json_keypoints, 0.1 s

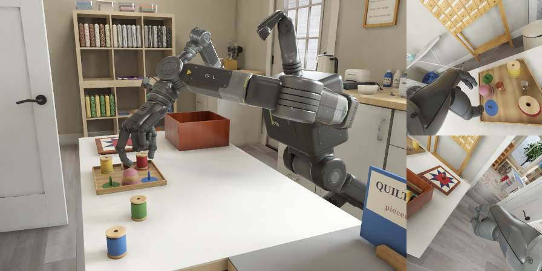R 401 -396 193, 0 -1 -100, 100 1 0, 0, tips 33 78 95, 29 110 121, 6 40 64, -10 37 59, -22 38 55. L 680 205 75, -1 0 -100, -92 -38 1, 50, tips 15 -14 124, 24 -79 125, 6 -79 125, -10 -40 64, -22 -40 58. Base. Camera 798 966 328, -34 -91 -25, -94 35 0
{"right": {"points": [401.0, -395.0, 312.7, 391.0, -395.7, 192.7, 411.0, -395.6, 192.7], "thumb": [32.7, 78.2, 94.5], "index": [28.5, 109.8, 121.5], "middle": [5.5, 40.1, 64.0], "ring": [-10.0, 37.4, 59.1], "little": [-22.0, 37.8, 54.6]}, "left": {"points": [681.6, 204.8, 194.8, 648.0, 191.8, 75.1, 712.4, 218.6, 74.5], "thumb": [14.8, -14.5, 124.0], "index": [23.7, -79.2, 125.2], "middle": [6.4, -79.3, 125.1], "ring": [-10.0, -40.4, 64.1], "little": [-21.8, -40.0, 57.7]}, "base": [0.0, 0.0, 0.000]}

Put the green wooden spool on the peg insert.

{"right": {"points": [400.6, -395.0, 313.1, 390.8, -395.8, 193.1, 410.8, -395.6, 193.1], "thumb": [32.7, 78.1, 95.3], "index": [28.6, 109.7, 121.5], "middle": [5.5, 39.7, 64.2], "ring": [-10.1, 37.0, 59.5], "little": [-21.8, 37.8, 54.7]}, "left": {"points": [693.0, 260.7, 195.5, 659.9, 247.9, 75.7, 723.9, 274.5, 75.2], "thumb": [14.9, -14.1, 124.0], "index": [23.6, -79.3, 125.1], "middle": [6.3, -79.1, 125.1], "ring": [-10.0, -40.4, 65.6], "little": [-21.5, -39.7, 59.2]}, "base": [0.1, 0.0, 0.000]}
